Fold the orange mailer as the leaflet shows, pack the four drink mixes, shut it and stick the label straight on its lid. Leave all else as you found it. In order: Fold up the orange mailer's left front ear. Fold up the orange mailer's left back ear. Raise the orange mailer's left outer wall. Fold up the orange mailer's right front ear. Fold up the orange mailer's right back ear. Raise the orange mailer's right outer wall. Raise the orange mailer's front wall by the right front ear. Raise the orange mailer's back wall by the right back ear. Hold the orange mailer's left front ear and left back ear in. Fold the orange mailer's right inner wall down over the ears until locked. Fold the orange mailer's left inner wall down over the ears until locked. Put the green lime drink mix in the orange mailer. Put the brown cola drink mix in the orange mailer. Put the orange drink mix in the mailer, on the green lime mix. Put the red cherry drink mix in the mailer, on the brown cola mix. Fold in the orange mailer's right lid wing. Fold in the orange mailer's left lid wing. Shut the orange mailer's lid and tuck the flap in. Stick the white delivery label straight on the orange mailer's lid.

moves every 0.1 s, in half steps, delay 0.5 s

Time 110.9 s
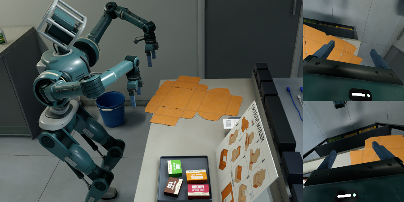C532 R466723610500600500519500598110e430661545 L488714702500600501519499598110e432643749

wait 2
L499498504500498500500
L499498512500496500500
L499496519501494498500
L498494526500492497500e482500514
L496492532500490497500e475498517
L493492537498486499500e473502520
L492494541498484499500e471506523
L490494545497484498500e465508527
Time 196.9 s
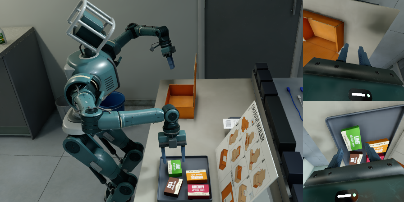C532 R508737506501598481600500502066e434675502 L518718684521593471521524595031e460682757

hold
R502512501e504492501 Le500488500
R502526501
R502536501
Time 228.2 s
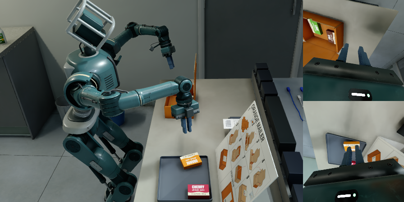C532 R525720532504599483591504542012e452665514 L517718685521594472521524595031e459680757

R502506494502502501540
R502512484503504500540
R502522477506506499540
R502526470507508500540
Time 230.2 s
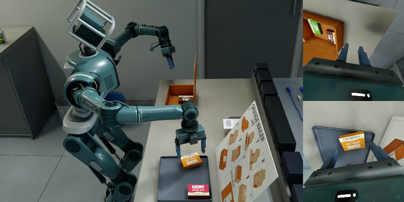C532 R526736514501600497597500525096e451675511 L517718685521594472521524595031e459680757

R499534502
R500524500
R500512500
R500504500
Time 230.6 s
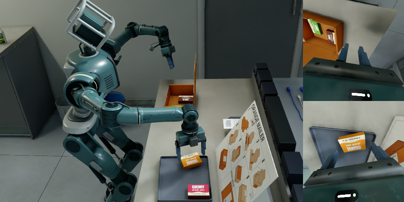C532 R527740514501600497597500525096e452676511 L517718685521594472521524595031e459680757

hold
hold
R500500500500500500497
hold
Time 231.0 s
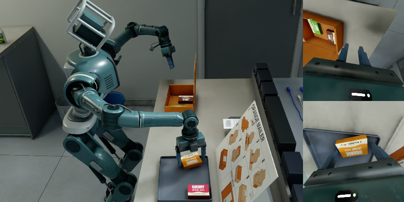C532 R526746514500600497597500525096e452678511 L517718685521594472521524595031e459680757

R500500500500500500497
R500500500500500500497
hold
R500500500500500500497
hold
R500500500500500500497
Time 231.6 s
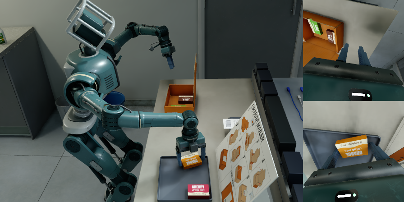C532 R526746514501600497597500525093e452679511 L517718685521594472521524595031e459680757

hold
R500500500500500500497
hold
R500500500500500500497
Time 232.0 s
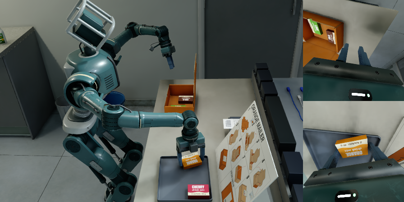C532 R526746514501600497597500525087e452679511 L517718685521594472521524595031e459680757

hold
R500500500500500500497
hold
R500500500500500500497
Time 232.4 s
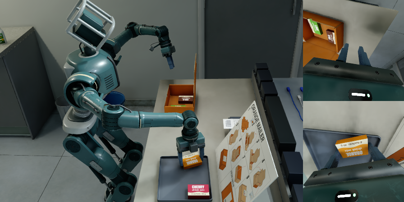C532 R526746514501600497597500525081e452679511 L517718685521594472521524595031e459680757

R500500500500500500497
R500500500500500500497
hold
R500500500500500500497
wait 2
R502486501500500500497
R500470503
R501450513500496500500
R496440529500490500500e494470501
R492442558497480500500e493466502
R487450585497474500500e501470506
